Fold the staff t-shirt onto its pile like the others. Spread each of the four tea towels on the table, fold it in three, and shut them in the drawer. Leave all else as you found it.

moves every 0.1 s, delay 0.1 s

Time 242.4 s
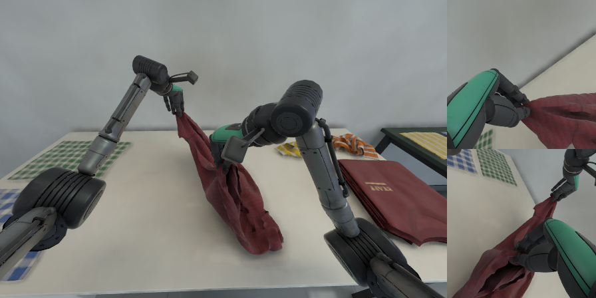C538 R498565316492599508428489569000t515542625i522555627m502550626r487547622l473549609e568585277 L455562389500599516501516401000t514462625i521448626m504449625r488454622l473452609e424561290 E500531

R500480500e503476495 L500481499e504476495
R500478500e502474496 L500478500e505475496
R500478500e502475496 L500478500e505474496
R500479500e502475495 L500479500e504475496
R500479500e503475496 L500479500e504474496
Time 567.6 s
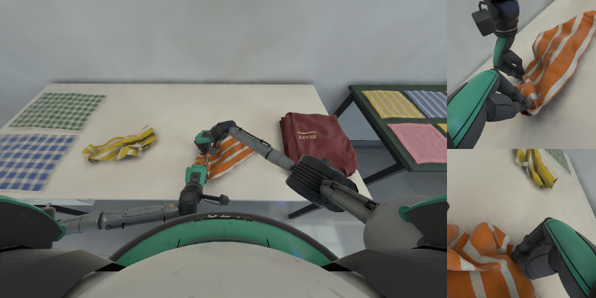C557 R474655347498600500405498531000t513543621i522545624m503545624r487547622l472549609e552583282 L478646310500595530500530405000t510451623i521454624m506444629r487453622l473451609e398582252 E500556

R498494501t503501499i499503499m500509501r499514502l498512501
R498494501t502485503i499518502m500520502r500517500l499520501
R498494501t501481504i499520502m500520502r500515500l501519500
R499494501i500514501m501512500r501508498
R499493502t500492501i499509500m501508500r500507499
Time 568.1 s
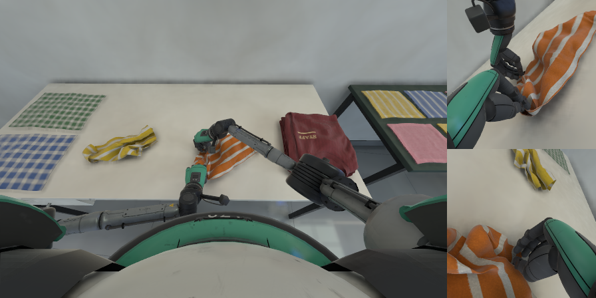C557 R473653347499600500405499531013t515533623i522560626m503562626r487563622l471567610e552583283 L478646310500595530500530405000t510451623i521454624m506444629r487453622l473451609e398582252 E500556

R499493502m501504500
R498494501r500503500
R498494501
R499494501
R499494501
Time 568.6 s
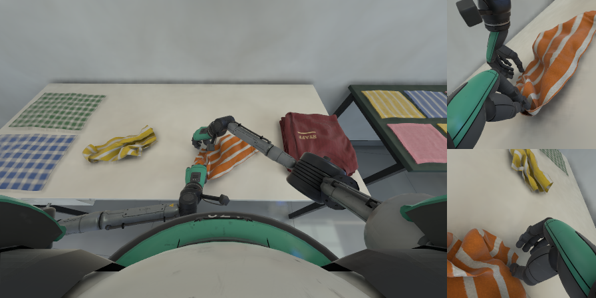C557 R472650348499600500405498531029t515525624i521569626m504569625r487570621l472571610e552582283 L478646310500595530500530405000t510451623i521454624m506444629r487453622l473451609e398582252 E500556

R499495501
R499495501
R499496501
hold
hold
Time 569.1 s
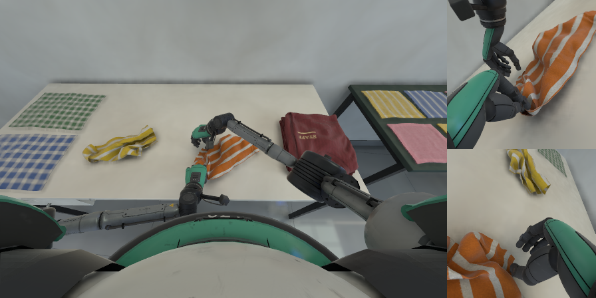C557 R472647349498600501405498531029t515525624i521569626m504569625r487570621l472571610e552581284 L478646310500595530500530405000t510451623i521454624m506444629r487453622l473451609e398582252 E500556

hold
R501501499t500501500i500499500m500499500r500496500l500496500
R502503498500501500500t501509498i500495499m500497499
R503506496t500502500i500497500m500498500r500499500l500498500
R503508495500502500500t500506499i500496499m500498499r500499500l500499500
R504510495500502500500t501515496i500491498m500495499
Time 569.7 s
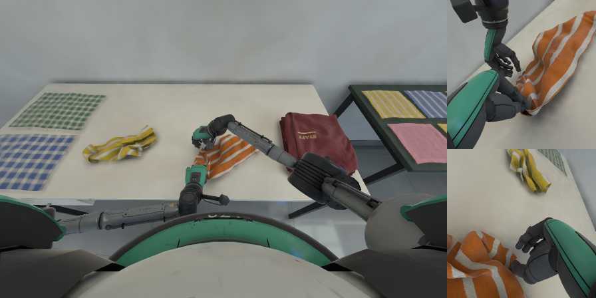C557 R473649347498600500406498533022t516529624i521565625m504567625r487567621l472568610e553582283 L478646310500595530500530405000t510451623i521454624m506444629r487453622l473451609e398582252 E500556

R503511496500502500500t499500500i500499500m500499500
R503512497t500507498i500496499m500497499
R502511498t499490503i500505501m500501501
R501508499i500504501m500501501
R500505499
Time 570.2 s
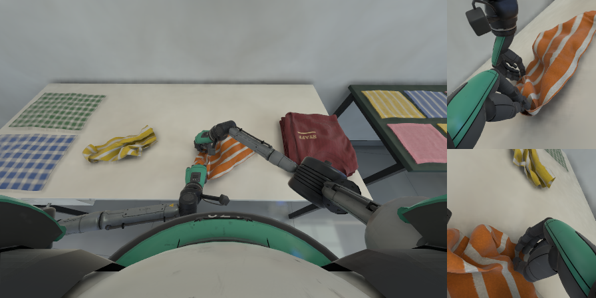C557 R474655346498600500406498534018t515531624i521564625m504565625r487566621l472568610e553584281 L478646310500595530500530405000t510451623i521454624m506444629r487453622l473451609e398582252 E500556

hold
Rt500496501
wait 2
Rt500503501i500495500m500495500r500496500l501494500
hold
Rt500504500i500495500m500495500r500495500l500494500
Rt501506500i500495500m500495500r500495500l500494500
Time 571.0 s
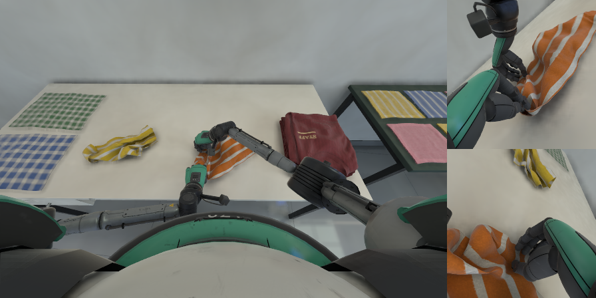C557 R474655346499600500406498535014t514532625i521561625m504561625r487562621l473562610e553584281 L478646310500595530500530405000t510451623i521454624m506444629r487453622l473451609e398582252 E500556

R501503500t501506500i500495500m500495500r500495500l500494500
Rt500506500i500494500m500494500r500495500l500494500
Rt500507500i500494500m500494500r500495500l500494499
Rt500507500i500494500m500494500r500495500l500494499
Ri500493499m500494500r500495500l500495500
